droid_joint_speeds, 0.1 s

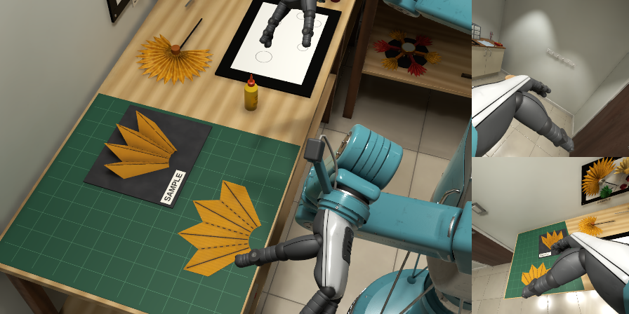R joints 74 36 -33 114 71 -94 106, 507 -102 413, 0 82 -57, 86 -29 -42, 96, tips 28 -5 125, 22 108 123, 4 109 125. L joints 74 -10 15 130 97 94 -121, 384 480 534, 71 58 -40, 65 -76 3, 96, tips 15 12 123, 23 -106 124, 6 -106 125. Torso joints 298. Base. Camera 316 756 1196, 20 -57 -80, -95 -32 -1

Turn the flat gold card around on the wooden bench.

[0.00, 0.00, 0.00, 0.00, 0.00, 0.00, 0.00, 0.42, 0.033, 0.296, -0.174, 0.014, 0.090, -0.082, 0.000, 0.124, -0.063, 0.00, 0.00, 0.00, 0.00, 0.00, 0.00, 0.00, 0.00, 0.000, 0.000, 0.000, 0.000, 0.000, 0.000, 0.000, 0.000, 0.000, 0.000, 0.000, 0.000, 0.00]
